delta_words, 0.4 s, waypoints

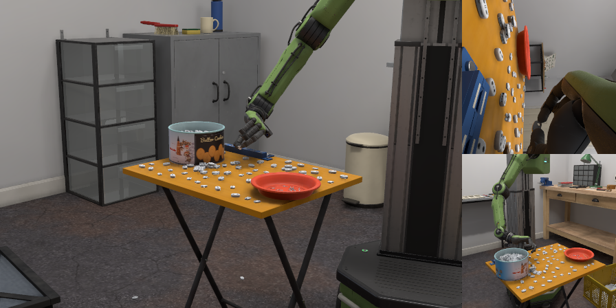R 23 391 1661, -65 54 -54, 44 -31 -84, 4, tips 18 33 107, 19 59 108, 6 45 63, -10 43 56. Base. Camera 444, 0 24 97, 100 -1 0

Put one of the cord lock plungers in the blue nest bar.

R right 49 up 24 away 56 tipnear 4 ccw 12 tipleft 24 close 4t500505498i501495497m500500500r500499501 B500500500
